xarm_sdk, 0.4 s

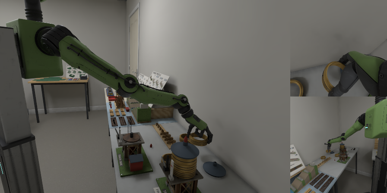R 519 -657 102, 13 0 -99, 9 -100 1, 90, tips 15 -6 124, 24 99 125, 7 100 125, -10 43 56. Base. Camera -264 -889 524, 77 59 -26, 61 -79 3
arm.set_servo_cartesian([518.5, -656.7, 101.8, 179.4, -7.6, 5.5])
arm.set_gripper_position(801)
arm.move_thumb(15.0, -5.8, 124.0)
arm.move_index(24.1, 99.4, 125.0)
arm.move_middle(6.6, 99.8, 125.1)
arm.move_ring(-9.9, 42.8, 55.9)
base.move(0.0, 0.0, 0.0)

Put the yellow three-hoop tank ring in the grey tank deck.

arm.set_servo_cartesian([518.3, -656.3, 145.9, 179.6, -7.9, 5.7])
arm.set_gripper_position(668)
arm.move_thumb(14.9, 9.7, 125.7)
arm.move_index(23.5, 90.2, 126.5)
arm.move_middle(6.5, 93.6, 125.3)
arm.move_ring(-9.9, 41.9, 56.4)
